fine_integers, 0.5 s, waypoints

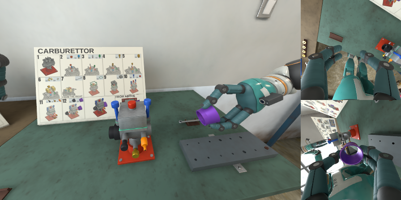R 387 -201 125, 0 91 -41, -20 -40 -89, 39, tips 0 -28 145, 12 28 147, -12 27 147. L 368 238 220, 1 -1 -100, 35 -94 1, 44, tips 0 31 146, 12 -30 147, -12 -30 147. Base. Head -9 29. Camera 198 -14 283, 87 -13 -48, -15 -99 0
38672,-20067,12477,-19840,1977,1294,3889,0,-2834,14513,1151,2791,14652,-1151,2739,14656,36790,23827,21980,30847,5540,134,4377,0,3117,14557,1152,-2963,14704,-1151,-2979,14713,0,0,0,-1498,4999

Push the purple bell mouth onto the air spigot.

39545,-16844,11000,-17560,-2979,-2454,2431,0,-714,13794,1152,1117,14237,-1151,1046,14130,36787,23827,21984,30849,5538,135,4341,0,3124,14554,1152,-2969,14698,-1151,-2949,14705,14,-6,1,-1472,4990
